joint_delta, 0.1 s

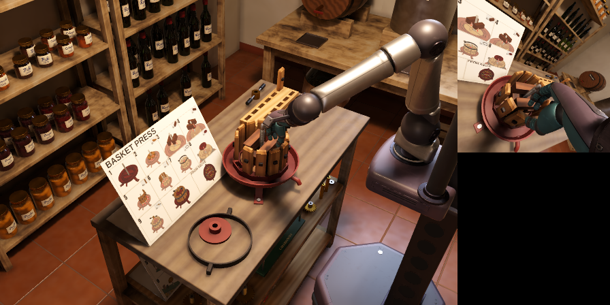R joints -70 19 -17 99 -39 64 101, 409 301 224, 4 -4 -100, 88 -48 6, 22, tips 15 28 125, 23 65 126, 6 65 126, -10 40 66, -21 39 59. Torso joints 696. Base. Camera -141 1279 1119, 46 -61 -65, -80 -60 0

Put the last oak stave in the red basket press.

R500502500499500501501499t500500500i500500500m500500500r500500499l500500500 B500504500
